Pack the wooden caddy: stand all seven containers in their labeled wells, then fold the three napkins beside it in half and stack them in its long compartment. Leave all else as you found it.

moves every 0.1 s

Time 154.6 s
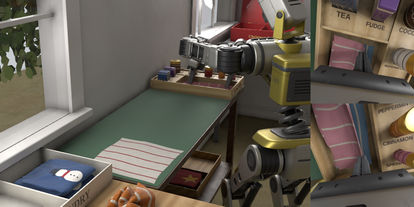C520 R596663762477597510541500591002e676600733 L551663780478597510541500591002e542601706

R503500502500501499500 L501500504
L502500504500501501500
R503500502 L503500504
R503501502500500499500 L502500504
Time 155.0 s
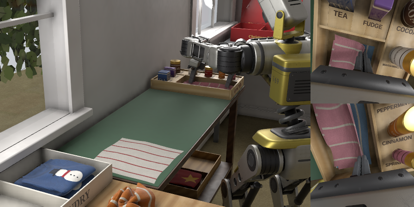C520 R596663762478597510542500591002e676599733 L552663781477597510542501591002e545601707

R503501502 L502500504
L502500503501500500500
hold
hold
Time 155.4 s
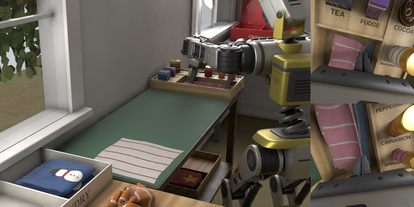C520 R597663762478597510542500591002e676599733 L553662782478597511542500591002e546601708

R502499501500500499513 L499500500500500500513
R502498501 L500499501
R501498501 L500498501
R500497502 L502497502
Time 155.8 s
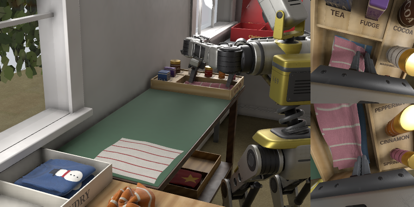C520 R597662763479597510542500591002e676599733 L553662783478597511542500591015e546601708

R501496503501500501500 L502496502
R501495503 L502495503
R502495504500500500500 L502495504
R501493504 L502494504
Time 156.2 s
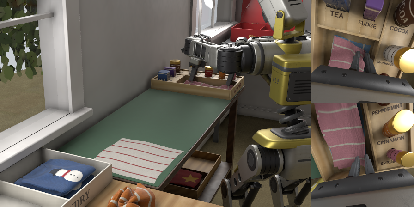C520 R598660764479597511542499591015e677598733 L554660784478597511542500591015e548600709

R501488502 L501488503
R500481501500500500504e501487500 L501482501500500500503e501497501
R500476500 L501477500
R499474499500500500505 L499475499499500500505
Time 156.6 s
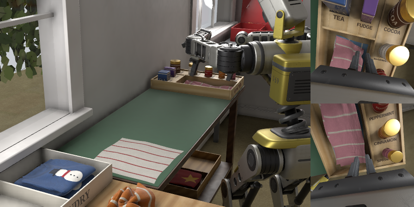C520 R598653765479597511542499591019e677594733 L554653785478597510542500591018e549598709

R494474498500499500500e500494499 L494473497500499500500e496477498
R488475498500498500507e488489498 L489475495500498500507
R481481498500496500500e479487497 L479481492500496500500
R476485498500495500507 L474487489500495500507
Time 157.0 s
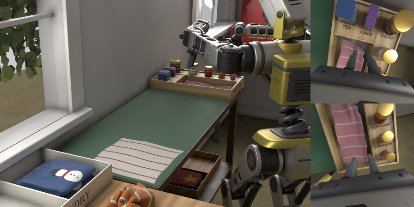C520 R593642764478597510539499592031e672589733 L549642783477597510539500592030e545590707

R474490496500494500500 L471490488500494500500
R474490496500494500507 L470490488500494500507
R475491497500495500500 L470489488500495500500
R476491498500495500503 L471490488500495500504
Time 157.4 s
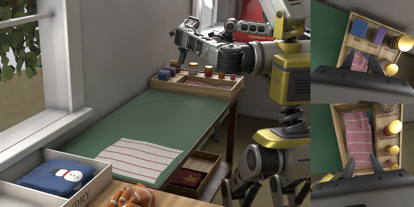C520 R582638763478597507531500595045e660588730 L536638777477597508531500595044e536588702

R480492498500496500500 L477492490499495500500
R485494499501497500500 L484494494
R493497500 L492497497500498500500
hold
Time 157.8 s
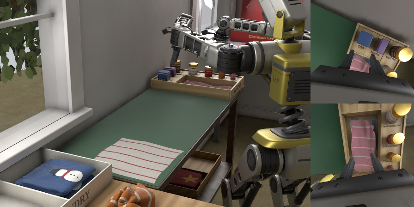C520 R575635762477597507526499597048e652587726 L529635774476597506526500597048e532587700

R500500500
hold
R501501499 L501501501500501500493
R504501494 L507503504501503499500
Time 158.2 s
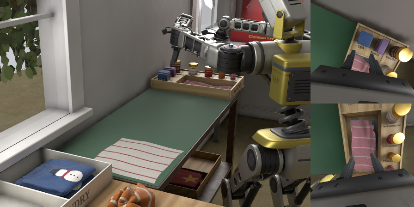C520 R576635761477597507526499596048e653587726 L529635775477597507527500596041e532587700

R507500488 L515507508503505497492
R510499484499500500500 L525511512505507494500
R511500481e522495506 L530514514506509493492
R512500480e520495506 L532516515506509493500
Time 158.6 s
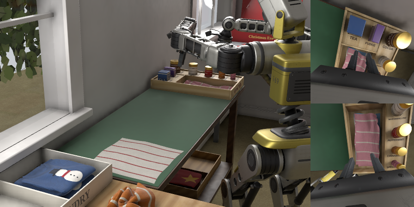C520 R580635754477597507526500596048e660586729 L540641780486598516537490592025e533590700

R512500480e519497505 L530519514505508493492
R512500480e519496504 L522523511503506495500
R512501481500499500500 L513528507502504497492
R510500484 L506529503502502498500
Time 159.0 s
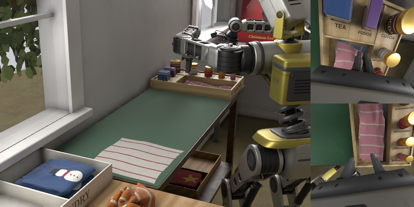C520 R585635746477597507526499597048e668584731 L549651784494598521543484589009e535596702

R507500489499500501500 L502528501
R503500494 L499524500e500507500
L500520500e502506502
L500513500
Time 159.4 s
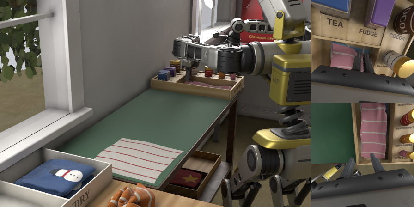C520 R586635743476597506526500597048e671585732 L549661784495598521543483589009e535600702

L500509500
L499508500
L500507500
L500506500
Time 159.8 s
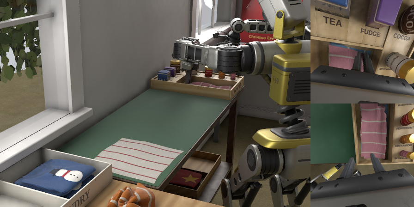C520 R586635743476597506526501597048e671585732 L549664784495597522543483588009e536602702

L500506500
hold
hold
hold
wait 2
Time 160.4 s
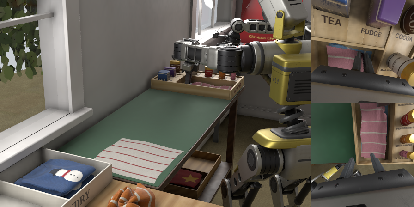C520 R586635743476597506526501597048e671585732 L549666784495597522543483588008e536603702

L499493500
L499484500500500500505
L500475500
L501471500500500500503
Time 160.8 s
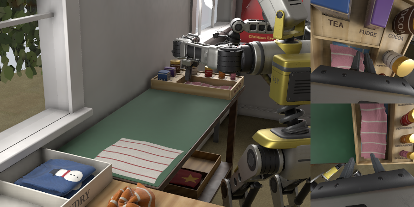C520 R586635743476597506526501597048e671585732 L549658784495597522543483588017e535600702

L501469500
L500469499499500500506
L498470495499499501500
L496473488499498502508e491482494
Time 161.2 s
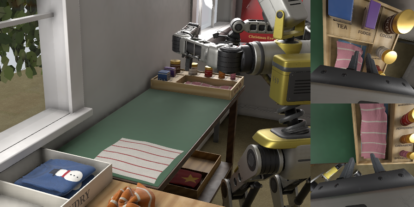C520 R586635743476597506526501597048e671585732 L548644782493598521543484589031e534594701

L493479478497496504500
L491485470496494505507
L490490467496493505500
L489492465495492505507
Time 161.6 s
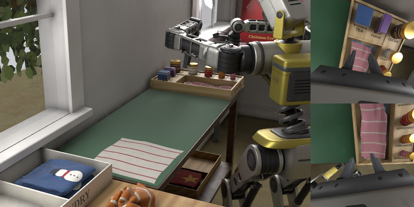C520 R586635743476597506526501597048e671585732 L544638769485598515535491593045e527589695

L489493466495493505500
L490493468495494505504
L493495475496495504500
L495496483497496503500
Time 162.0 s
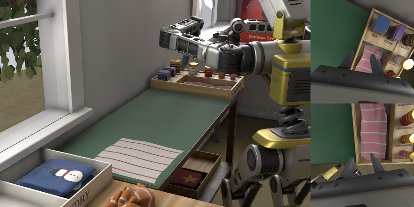C520 R586635743476597506526501597048e671585732 L540635757477597508527499596048e520587689

L497499492
L499500498
hold
hold
B500500502
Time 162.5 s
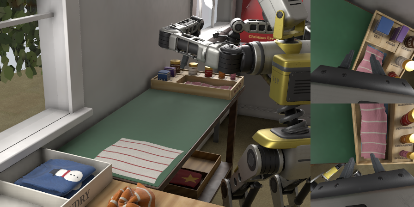C520 R586635743476597506526501597048e671585732 L540635756476597506526500597048e520587688

B500500507
B500500514
B500500521
L499500499 B500500528
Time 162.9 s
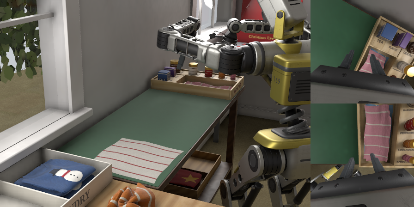C520 R581635741476597505521501598048e667585733 L534635751476597505521500598048e518587684

B500500536
R499500499 B500500542
B500500548
B500500554
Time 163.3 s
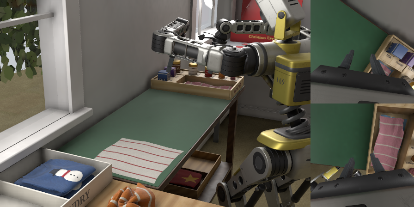C520 R568635733475597501508501600048e655585737 L519635737476597502508500600048e513587669

L500500500500499500500 B500500560
B500500565
L500500499 B500500569
R500500500500499500500 B500500573
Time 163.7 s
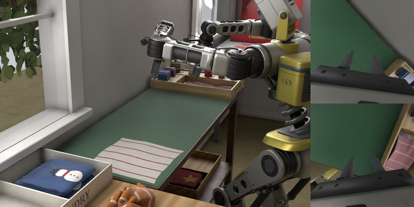C520 R549635718476597496487501599048e635585740 L502635712476597497487500599048e509587646

B500500576
B500500579
L500500500 B500500581
B500500582
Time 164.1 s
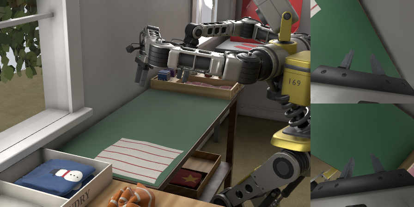C520 R532635696478597490463501593048e610585737 L487635678477597491463500593048e510587616

B500500583
B500500583
R500499499 B500500582
B500500581
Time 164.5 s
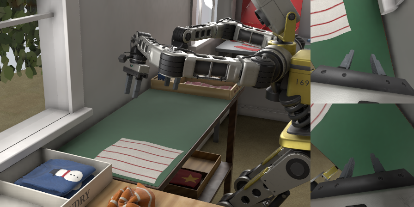C520 R520635669481597485441501581048e586585729 L481635641480597486441500581048e519587586

R500500500 B500500580
B500500577
B500500574
B500500570
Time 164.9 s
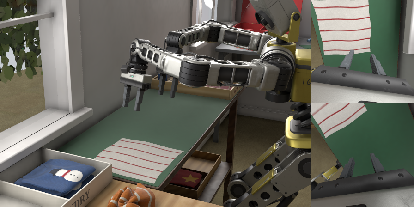C520 R516635642485597481424501565048e565585715 L485635606484597481424500565048e534587561

B500500566
B500500561
B500500555
B500500550
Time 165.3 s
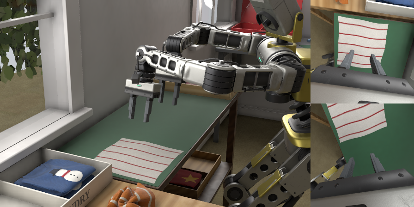C520 R517635621488597479413501550048e552585701 L493635580488597479414500550048e550587544

B500500544
B500500537
R499500501 L499500501 B500500530
B500500523
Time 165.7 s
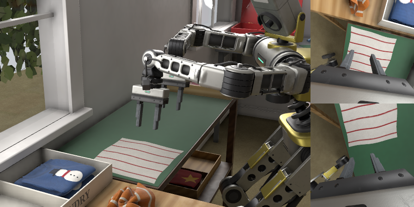C520 R519635609491597477408500540048e545585692 L499635565490597478409500541048e562587535

R500500501500501500500 B500500516
R500500501 L500500501500501500500 B500500509
hold
hold
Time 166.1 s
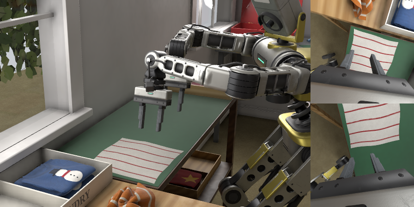C520 R520635607491597477408500539048e543585689 L501635563490597478408500539048e565587533

hold
hold
R495504498 L494505498
R488509496500501500497 L487510497500501500497
R482515494 L480515495
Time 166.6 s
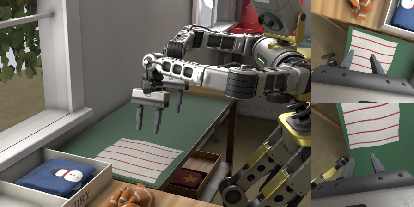C520 R517637606491597478408501540045e543586688 L498637562490597478408500540047e564588535

R479518493500502500500 L475518494500502500500
R476520493 L472521493
R475521492500502501500 L472521494500502500500
R476523492 L474523494
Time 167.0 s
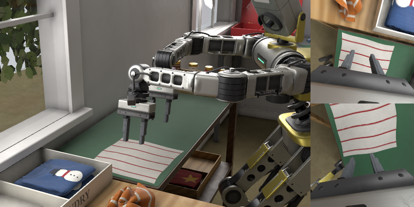C520 R507646603490597478409500542045e543592681 L487646559491597478409501542045e558592542

R479525493500501501500 L478524495500501501500
R485528495500501500500 L484527496500501501497
R491529497500501500500 L490529498
R496528499e502513494 L495528499
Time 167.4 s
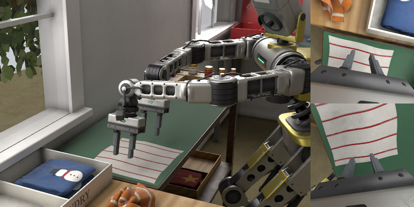C520 R500658601490597478410500543045e544599674 L479658558490597478410500543042e554599549

R499525499e502510497 L498525500
R500518500 L500518500
R500512500 L501512500
R499507500 L500507500
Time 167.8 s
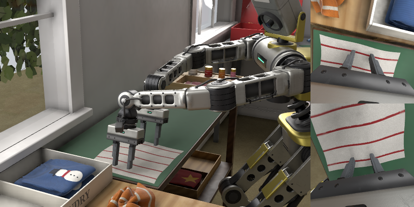C520 R500666601490597478410500543045e545603672 L479666557490597478410500543042e554603551

R500506500 L500506500
R500505500 L500505500
R500504500 L500504500
R500503500500500500497 L500503500
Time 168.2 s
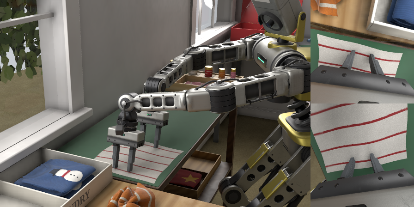C520 R500668601490597478410500543045e545604672 L479668558489597478410500543043e554604551

hold
hold
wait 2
R500503500500500500497 L500503500500500500496
hold
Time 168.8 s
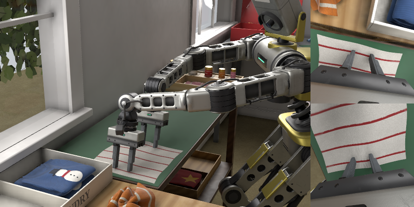C520 R500668601489597478410500543039e545604672 L479668558489597478410500543039e554604551

hold
hold
R500503500500500500495 L500503500500500500496
hold
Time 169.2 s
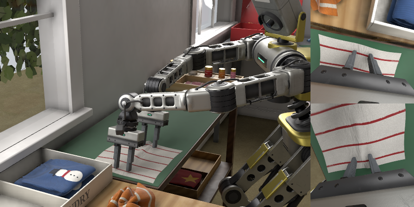C520 R500668601489597478410500543034e545604672 L479668558489597478410500543035e554604551

hold
hold
R500503500501500499496 L500503500500500499496
hold
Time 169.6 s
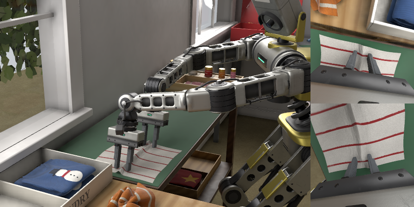C520 R500668601490597478410500543031e545604672 L479668558490597478410500543031e553604551

R500503500500501500500
hold
R500503500500500500496 L500503500500500500496
hold
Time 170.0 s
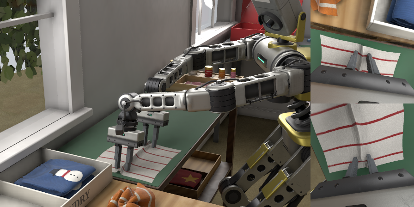C520 R500668601489597478410500544027e545604672 L479668558489597478410500543027e553604551

hold
hold
R500503501500500500495 L500503499500500500495
hold
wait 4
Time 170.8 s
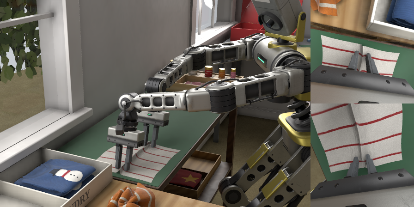C520 R500668601489597478410500544022e545604673 L479668558489597478410500543023e554604551

R499503501501500499496 L500503499500500499496
hold
hold
L500503499500500500500
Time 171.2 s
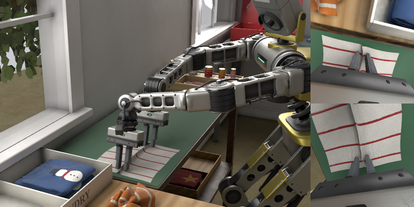C520 R500668601490597478410500544018e545604672 L479668558490597478410500543019e553604551

R500503500500500500496 L500503499500500500496
hold
hold
hold
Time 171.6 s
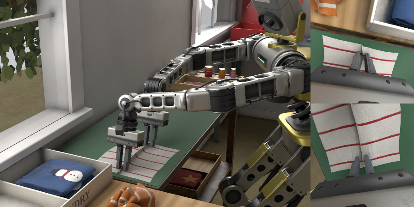C520 R500668601489597478410500543015e545604672 L479668558489597478410500543015e553604551

R500503501500500500495 L500503500500500500496
hold
hold
hold
R500503501501500500497 L500503499500500499497
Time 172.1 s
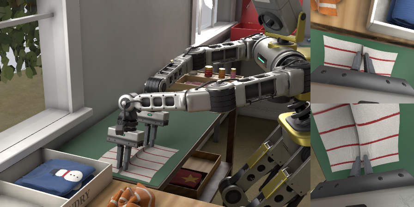C520 R500668601489597477410500543010e545604673 L479668558489597478410500543011e554604551

L500503499500500499497
L500503499500500500497
hold
R500503501500500499497 L501503499500500500497
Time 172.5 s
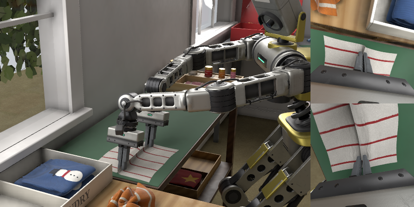C520 R500668601489597478410499543005e545604672 L479668558489597478410500544002e553604551

hold
hold
hold
R500503501501501500497
hold
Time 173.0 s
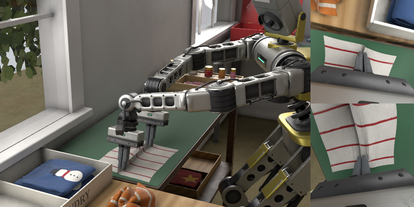C520 R500668601489597478410500544002e545604672 L479668558489597478410499544002e554604551

hold
R500497501 L500497499
R500490501 L500490499
R500483501 L500482499e500487497
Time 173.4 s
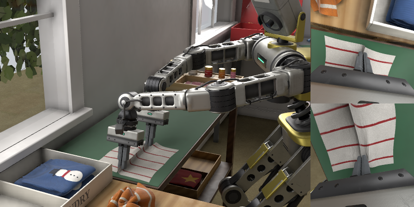C520 R500665601489597478410500544002e544602673 L479665558489597478410500544002e554601550

R500479501 L500479500
R500479500 L500479500
R500478500 L500479499
R500478500e499485500 L500478499
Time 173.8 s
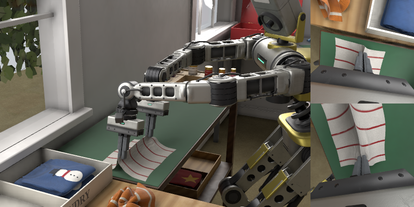C520 R500657601489597478410500544002e544599674 L479657558489597478410500544002e554598549

R500479501 L500478500
R500479500 L500479500
R501479500 L500479499
R501479500 L500479500
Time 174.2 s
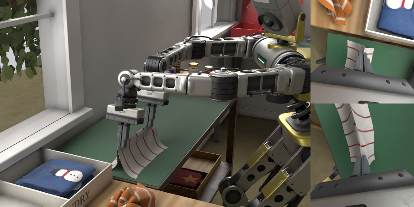C520 R500647601489597478410500544002e544593674 L479647558489597478410500544002e554593549

R503479501 L502479501
R507479503 L506479503500501500500
R511480504500501500500 L510479504500502500500
R515482506500502500500 L513481507500502500500
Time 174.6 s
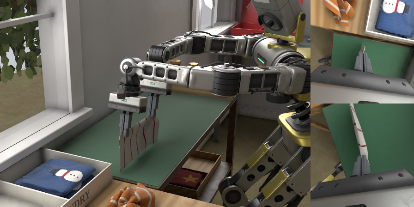C520 R503638602488597478410499544002e544589677 L481638559489597479411500545002e556589547

R519484507500503499500e499486516 L515484508500502500500
R520484507500503499500 L516484508500503500500
R521484506501502499500 L517484508500503499500e508489490
R521484507501502500500 L517485508500502499500
